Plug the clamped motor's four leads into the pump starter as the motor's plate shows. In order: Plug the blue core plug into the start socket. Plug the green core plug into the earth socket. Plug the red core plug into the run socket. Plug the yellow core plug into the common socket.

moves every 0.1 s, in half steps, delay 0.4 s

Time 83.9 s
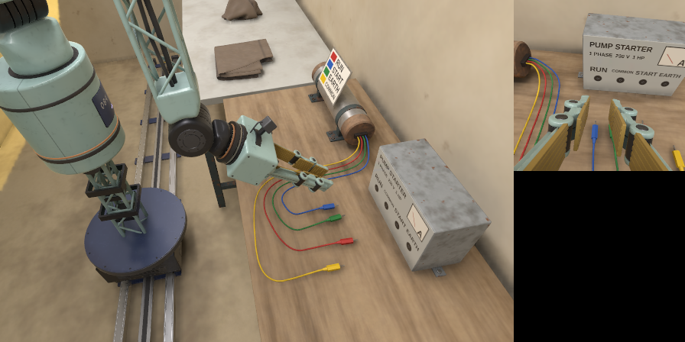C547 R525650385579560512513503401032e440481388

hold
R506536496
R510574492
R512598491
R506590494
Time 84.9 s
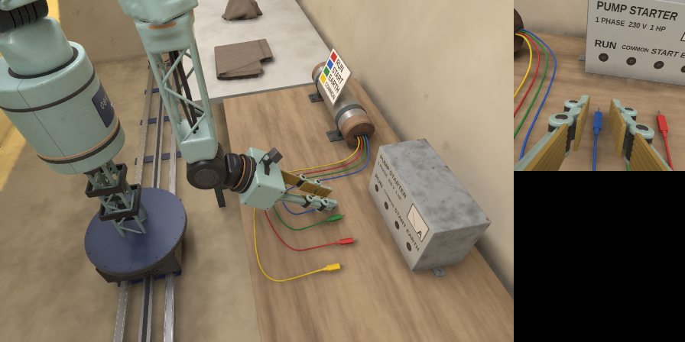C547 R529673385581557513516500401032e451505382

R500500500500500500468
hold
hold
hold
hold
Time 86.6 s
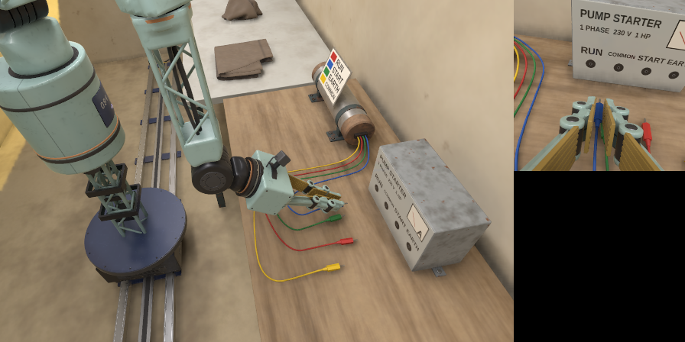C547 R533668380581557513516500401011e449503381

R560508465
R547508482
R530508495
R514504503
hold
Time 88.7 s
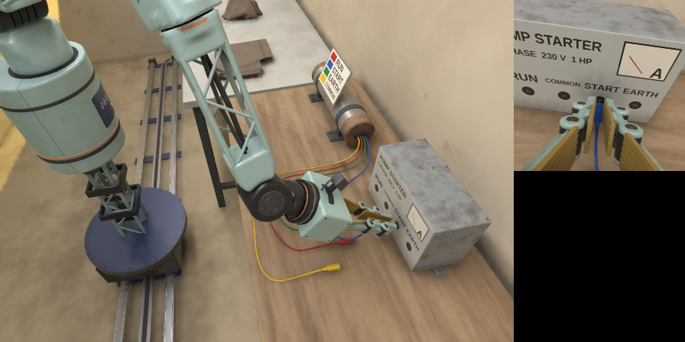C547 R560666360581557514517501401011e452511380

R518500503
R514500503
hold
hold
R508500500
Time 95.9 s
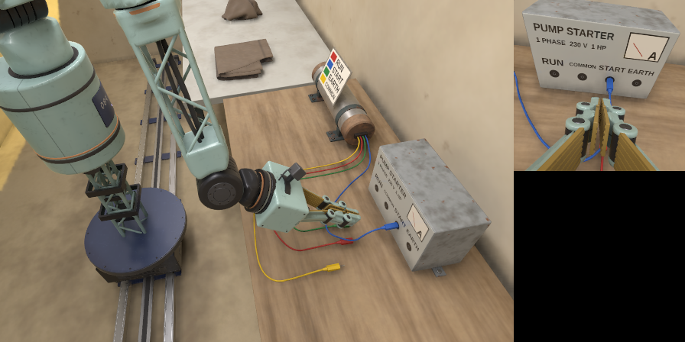C547 R538662365582557509511500401008e444500377

hold
hold
R504508500500496500500
R510522500500494500500
R510532500500494500500
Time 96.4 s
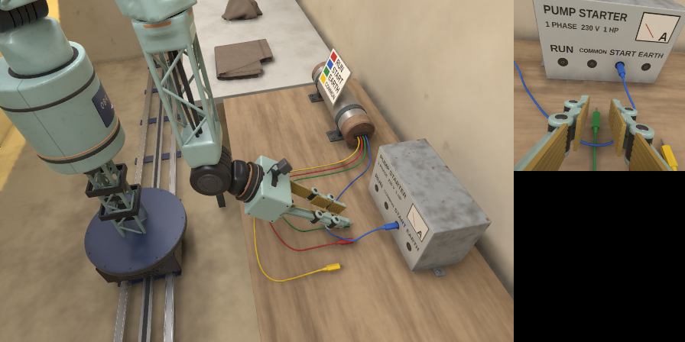C547 R534668370583556502502500400032e449505381

R506536500500494500500
R502528500
R500520500
R500508500
R500502500
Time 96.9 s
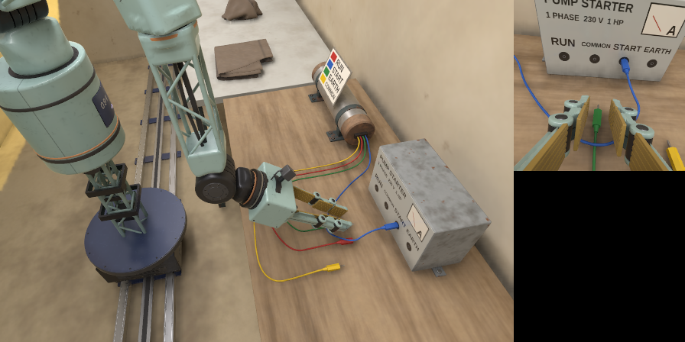C547 R536673370583556505506500400032e450509379

hold
R500500500500500500468
hold
hold
hold
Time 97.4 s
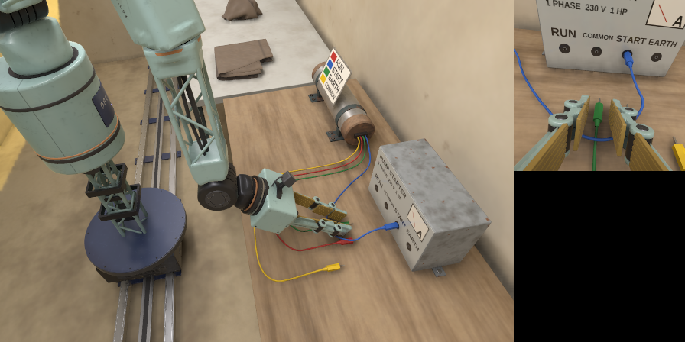C547 R536677370583556506507500400032e451513378

hold
hold
hold
hold
R500482498
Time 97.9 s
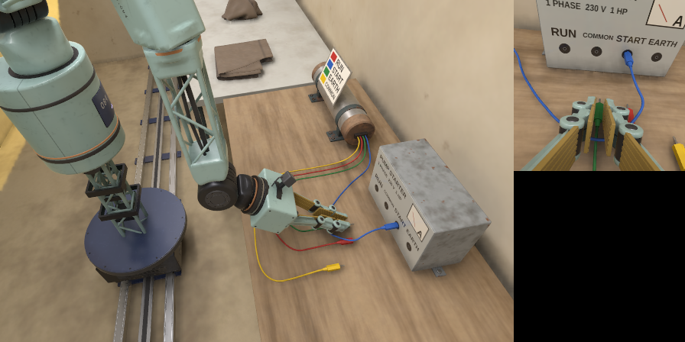C547 R536677370583556506507500400011e451513378

R502460494
R509436480500496502500
R518424465500494502500
R531430441502492502500
R543448426500490500500
R556480420500490498500
R562504423500494498500
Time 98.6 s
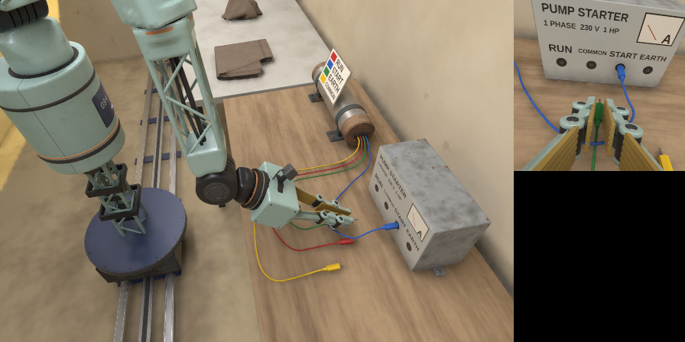C547 R538667367583556506508500400011e448506379

R561526441498498498500
R556538463498500496500
R541534484
R524526497
R510512502
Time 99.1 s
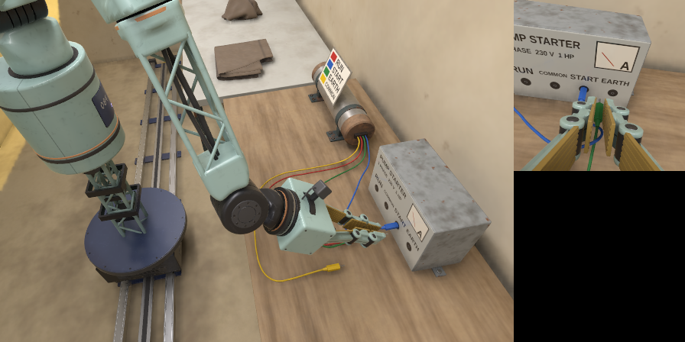C547 R551659348580557515517501402011e443504373

hold
hold
hold
hold
hold
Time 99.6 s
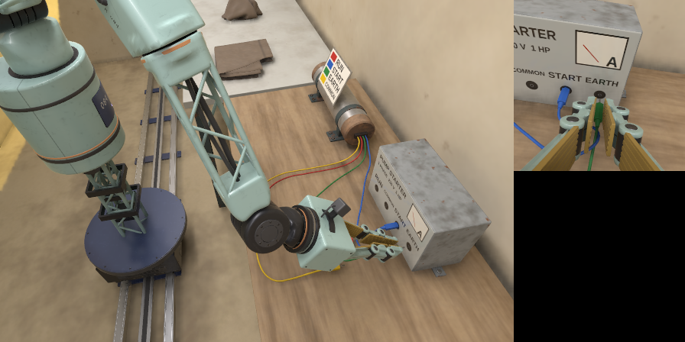C547 R558666345582556514517500401011e446516371

R504500502
R508500502
R510502502
R510502502
R510500502
R510498500
R510498500
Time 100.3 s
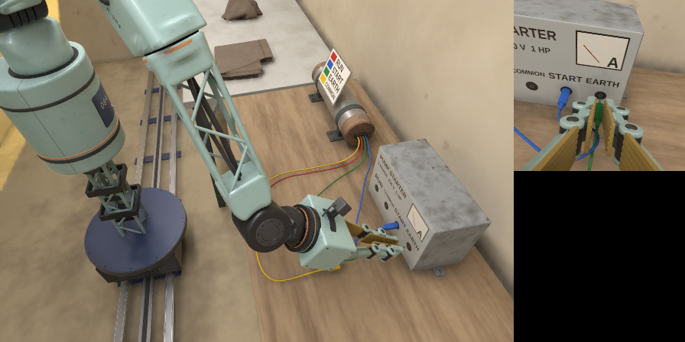C547 R559666345582556514517500401011e447516372

R512500501
R512500503
R512500503
R512500503
R514500503
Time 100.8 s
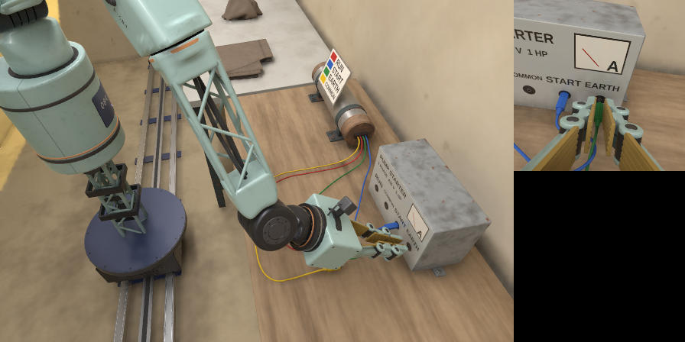C547 R562666346582556514517500401011e448517373

R516500503
R518500503
R516500503
hold
hold
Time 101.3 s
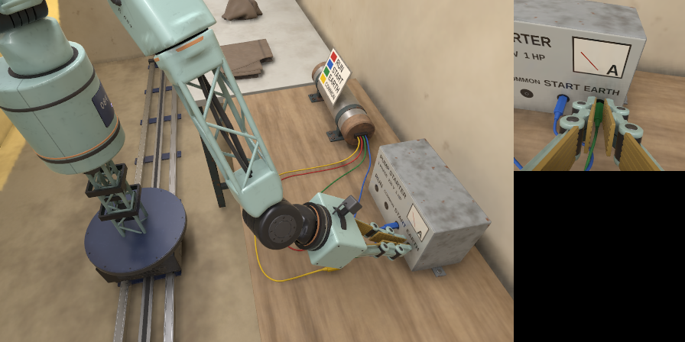C547 R564666346581557514517500401011e449517374

R508500500498500498500
R502500498
R498500498
R496500500
R496500500
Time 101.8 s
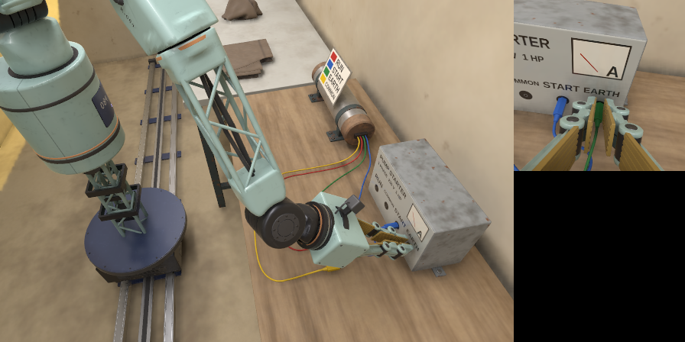C547 R565666346581557514517500401011e449517374

hold
R496498500502500502500
hold
R496500500
R496500500500500500520
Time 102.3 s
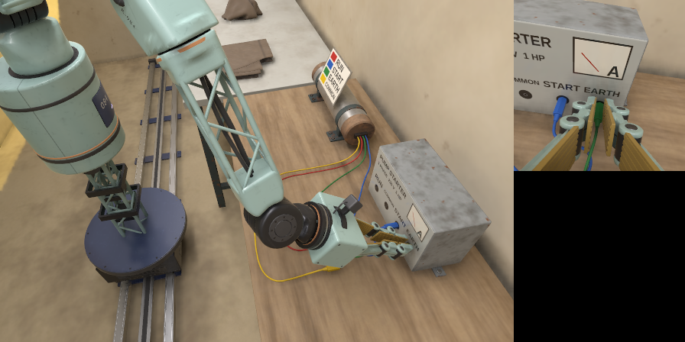C547 R564666346582556513516499401011e449517374

hold
R498500498
hold
R500498500
R496490500
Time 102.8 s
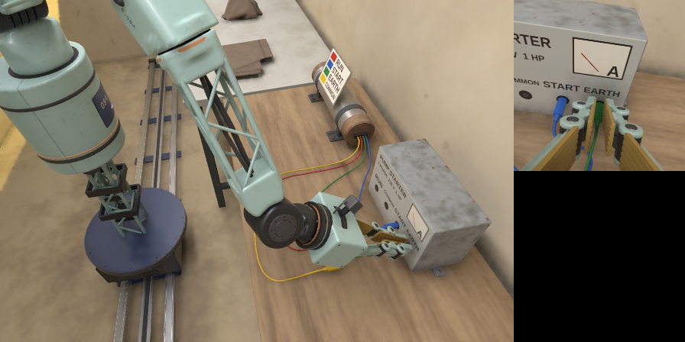C547 R564666346582556513516500401011e449517374

R490480502
R472470505
R453466512
R433468519
R421480526502496500500
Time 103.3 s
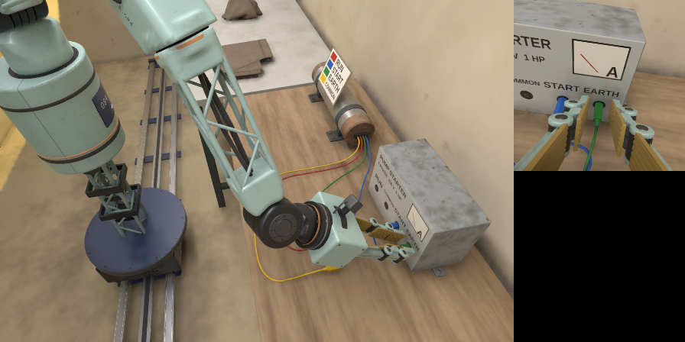C547 R564665346581557514517500401032e449516374

R416498532
R418516534502496498500
R428534533
R441546527502496500500
R465544518
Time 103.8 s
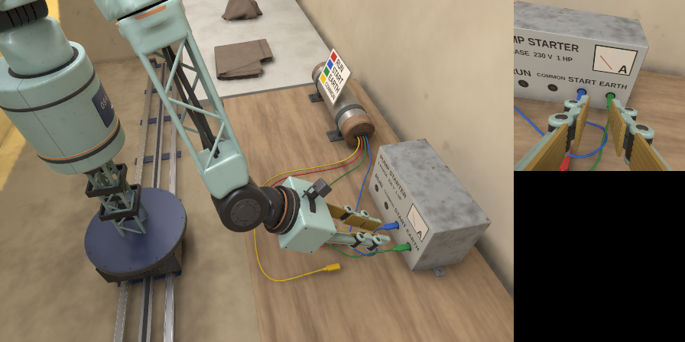C547 R548658350582556513516499401032e443504373

R484532507
R494518502
hold
hold
hold
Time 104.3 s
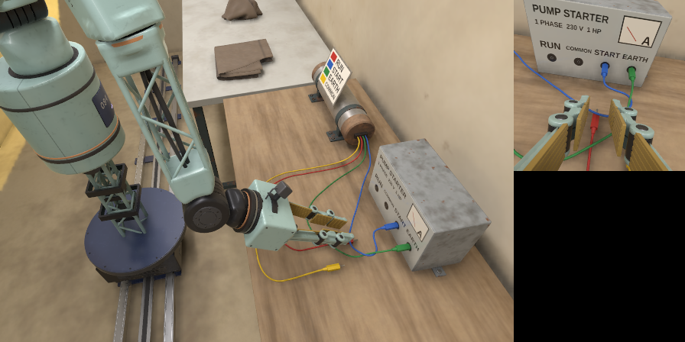C547 R533666357582555514517499402032e439506369

R488506499
R476512499500504500500
R470522499500506500500
R474528499500506500500
R486534499500504500500
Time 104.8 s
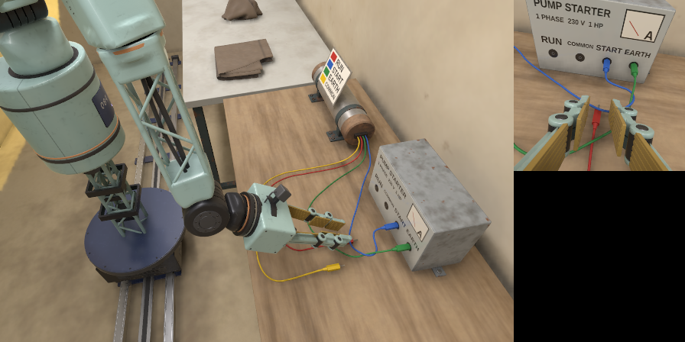C547 R532668357582556515518500402032e439508368

R502532502500504500500
R524522505
R538508506
R540502506
R534500504
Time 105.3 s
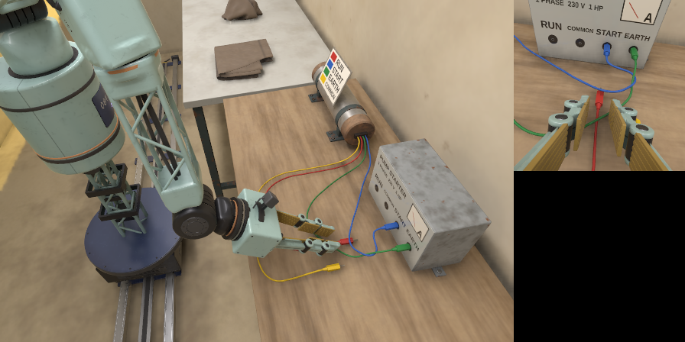C547 R526675357582555512514500401032e439512365

R524500503
R516500503
hold
hold
hold
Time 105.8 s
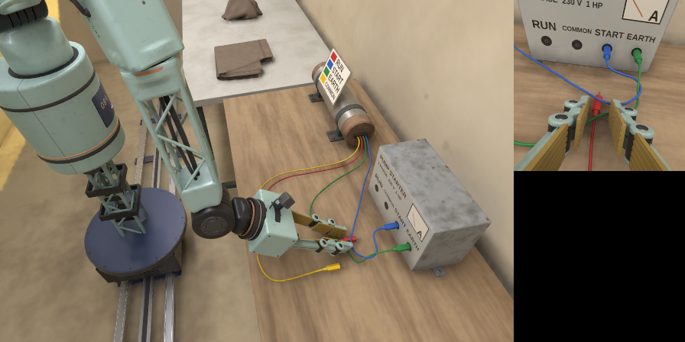C547 R534677358582556511513500401032e443515369

R500500498500500500490
R500500498500500500490
R500500500500500500490
hold
hold
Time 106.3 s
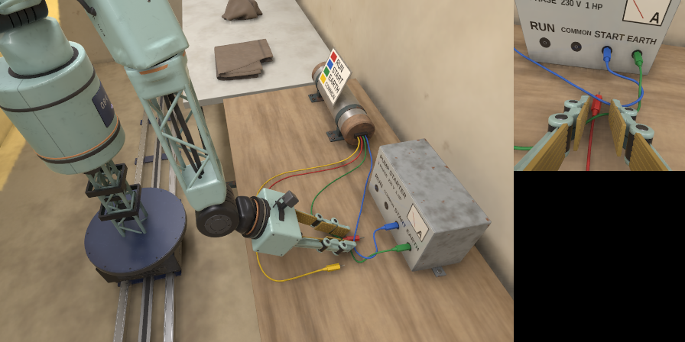C547 R536677358582556511513500401032e445516370

hold
R500500500500500500490
R500500500500500500490
R500500500500500500490
R500500500500500500491
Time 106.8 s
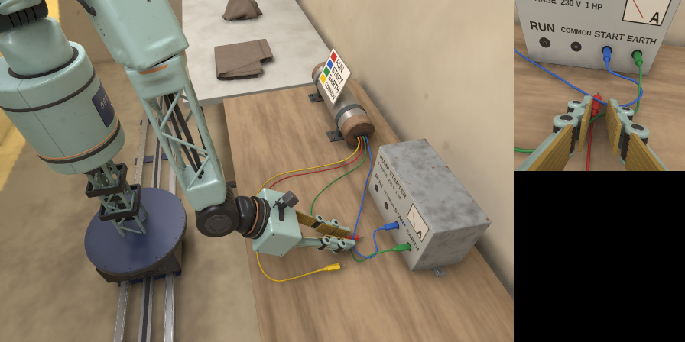C547 R536677358582556511513500401022e445516370

R500500500500500500487
hold
hold
hold
hold
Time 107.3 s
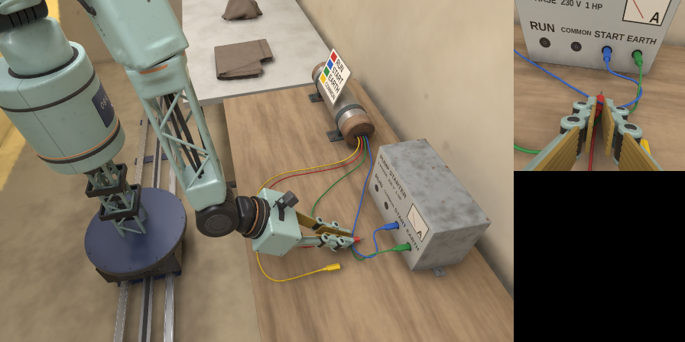C547 R536677358582556511513500401009e445516370

hold
R500500500500500500529
hold
hold
hold
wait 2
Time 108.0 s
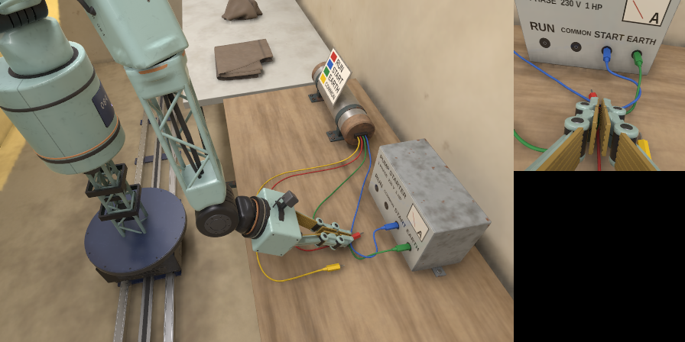C547 R536677358582556511513500401003e445516370

hold
hold
hold
R500498500
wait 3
R508470502500484500500
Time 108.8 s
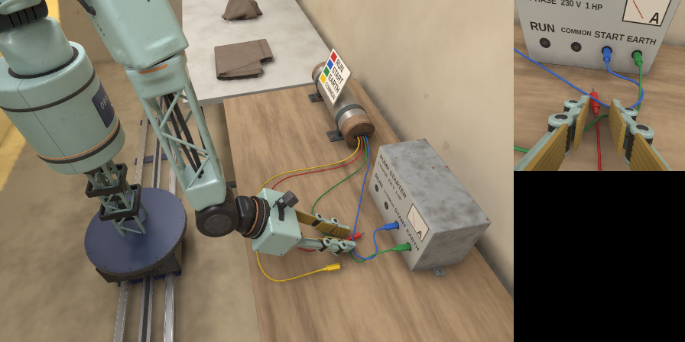C547 R536677358582556511513500401032e445515370

R514446505500470498500
R514452505502470500500
R516478507502476500500
hold
hold
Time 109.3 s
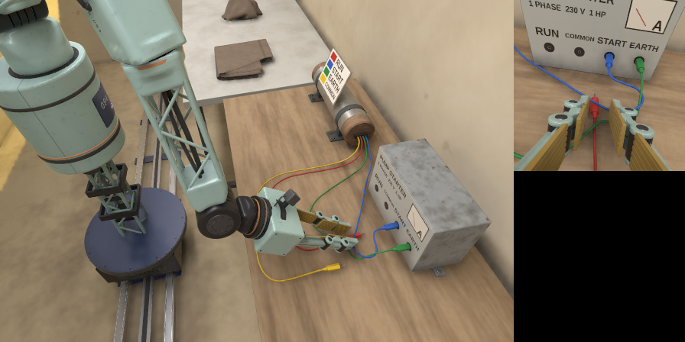C547 R538672359582555516520499402032e444514369

R500498500
hold
R502502500
R506514500500502500500
R512526503500506500500
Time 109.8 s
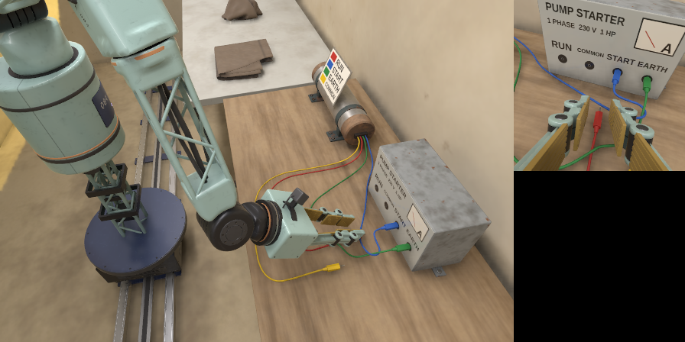C547 R540668360579555528533500406032e441512368

R514534503500508500500
R510534502498508500500
R504526502
R502516502
R500506500
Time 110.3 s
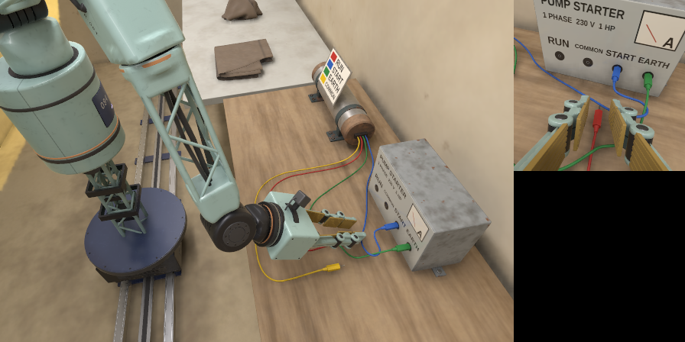C547 R541672360579555526531501405032e443515368

hold
hold
R500500500500500500468
hold
hold
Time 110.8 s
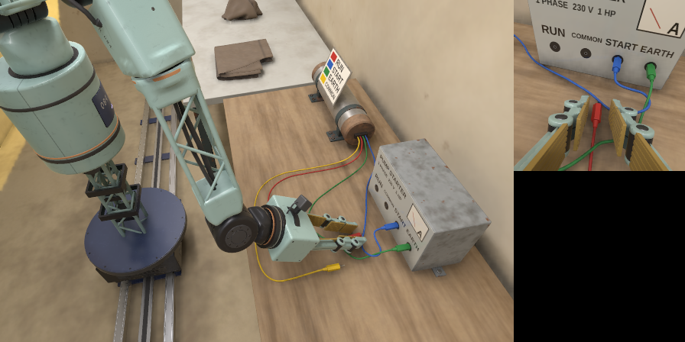C547 R542677360580555523528500404032e445519368

hold
hold
hold
hold
hold
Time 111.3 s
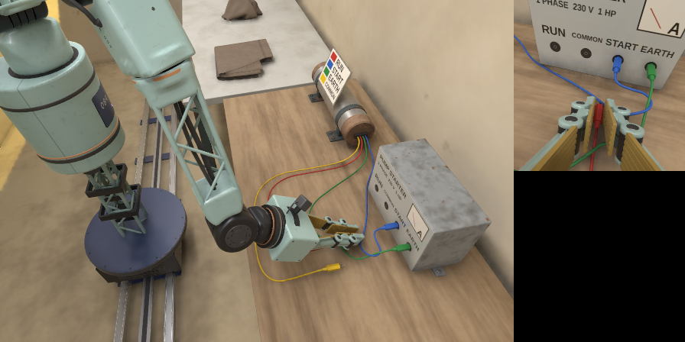C547 R542677360580555523528500404014e445519368

R500482502
R500462504
R499436518500504500500
R500424538502506502500
R505430560500508502500
R508448578500508502500
R518480591500508500500
